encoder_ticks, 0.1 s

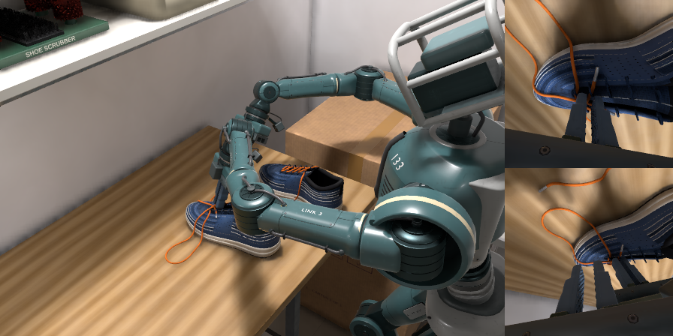R joints 83 41 -81 82 105 -62 -27, 572 -117 145, 18 57 -80, -90 42 10, 14. L joints 84 0 -86 62 65 -97 109, 564 11 95, 21 25 -95, -75 66 1, 8. Torso joints 371. Base. Camera 24 884 919, 37 -73 -57, -90 -43 -3
2987,2515,1124,2986,3241,1340,1745,14,3000,2053,1066,2750,2786,943,3285,8,371,0,0,2048

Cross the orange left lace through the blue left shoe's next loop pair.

2987,2515,1124,2987,3241,1340,1745,14,3007,2054,1070,2752,2789,938,3279,9,371,0,0,2048
